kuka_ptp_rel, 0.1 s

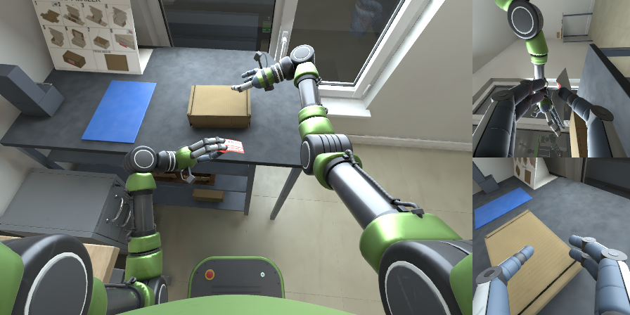R joints -1 47 50 69 -103 32, 761 -17 949, 43 70 -57, 80 -58 -11, 54, tips 0 -36 145, 12 35 146, -12 35 146. L joints 7 -8 120 54 -91 -73, 465 43 961, 28 -95 10, 15 -6 -99, 21, tips 0 20 145, 12 -18 147, -12 -19 147. Torso joints 552. Base. Head 0 60. Camera 96 -2 1541, 50 0 -87, 0 -100 0

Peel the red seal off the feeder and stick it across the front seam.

R: PTP_REL {A1 0.00, A2 -0.26, A3 0.62, A4 0.06, A5 -0.11, A6 0.28}
R: GRIP(54.7)
L: PTP_REL {A1 0.02, A2 -0.13, A3 0.20, A4 0.01, A5 -0.02, A6 0.00}
L: GRIP(21.0)
SET_base({forward 8.8, left -0.5, turn_left 2.21})
